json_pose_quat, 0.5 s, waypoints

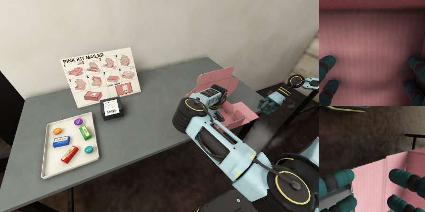R 407 -263 48, 0 58 -82, 0 82 58, 36, tips 19 -26 111, 19 26 110, -19 26 111, -19 -26 110. L 479 52 16, 0 0 -100, 1 100 0, 93, tips 19 54 131, 19 -55 131, -19 -55 131, -19 54 131. Base. Camera 72 515 701, 66 -27 -70, -38 -92 0
{"right": {"position": [0.407, -0.263, 0.048], "rotation": [0.000, -0.002, 0.953, 0.302], "gripper": 0.036, "thumb": [0.019, -0.026, 0.111], "index": [0.019, 0.026, 0.110], "middle": [-0.019, 0.026, 0.111], "ring": [-0.019, -0.026, 0.110]}, "left": {"position": [0.479, 0.052, 0.016], "rotation": [0.001, -0.003, -1.000, -0.002], "gripper": 0.093, "thumb": [0.019, 0.054, 0.131], "index": [0.019, -0.055, 0.131], "middle": [-0.019, -0.055, 0.131], "ring": [-0.019, 0.054, 0.131]}, "base": [0.000, 0.000, 0.000]}

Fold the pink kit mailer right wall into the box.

{"right": {"position": [0.407, -0.226, -0.001], "rotation": [0.001, -0.001, 0.954, 0.301], "index": [0.019, 0.027, 0.110], "middle": [-0.019, 0.027, 0.110], "ring": [-0.019, -0.027, 0.110]}, "left": {"position": [0.480, 0.052, 0.004], "rotation": [0.001, -0.001, -1.000, -0.002], "thumb": [0.019, 0.053, 0.132], "index": [0.019, -0.056, 0.131], "middle": [-0.019, -0.056, 0.132], "ring": [-0.019, 0.052, 0.132]}}
